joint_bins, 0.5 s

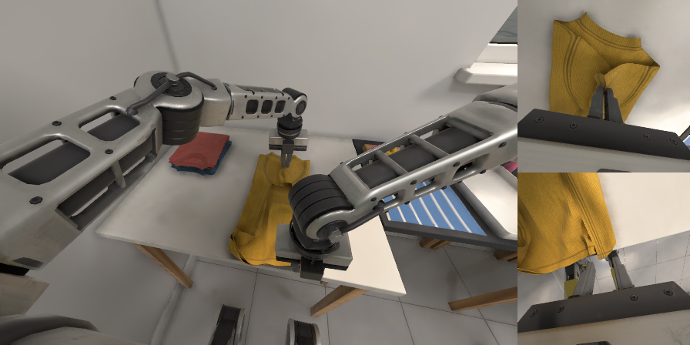R joints 105 16 -114 131 -89 72 -68, 251 -62 57, 0 -12 -99, -1 -99 12, 32. L joints 93 -4 -115 44 111 -72 47, 570 -2 50, 4 -3 -100, 5 -100 4, 5. Torso joints 303. Base. Camera 120 14 439, 70 12 -70, 17 -99 0

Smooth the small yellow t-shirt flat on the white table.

128 128 128 128 128 128 128 74 132 153 133 161 130 142 151 16 128 128 128 128
